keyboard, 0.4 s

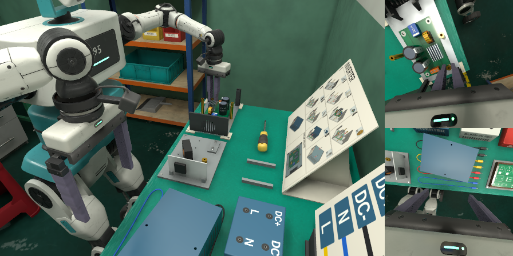R -175 372 345, 0 100 0, -37 0 -93, 128. L 78 541 1006, 0 100 0, -83 0 56, 17. Base. Camera 579, -1 57 82, 100 3 0

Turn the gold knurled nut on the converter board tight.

L> w1 q29 z15
